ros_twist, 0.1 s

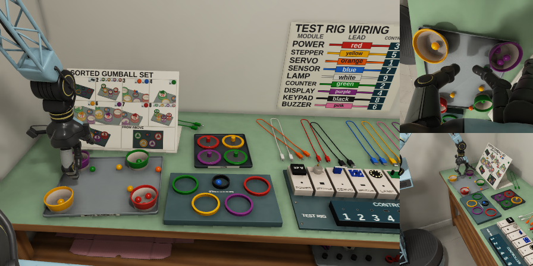R 644 198 77, -1 0 -100, 97 22 -1, 28, tips 0 -27 176, 30 123 158, 0 24 178, -30 124 158. Camera -47 -240 679, 84 7 -54, 9 -100 1

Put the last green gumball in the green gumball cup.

twist: {linear: {x: 0.160, y: -0.034, z: -0.016}, angular: {x: 0.00, y: -0.08, z: -0.55}}
gripper: {position: 0.028}
thumb: {thumb_x: 0.000, thumb_y: 0.000, thumb_z: 0.000}
index: {index_x: 0.000, index_y: 0.000, index_z: 0.000}
middle: {middle_x: 0.000, middle_y: 0.000, middle_z: 0.000}
ring: {ring_x: 0.000, ring_y: 0.000, ring_z: 0.000}
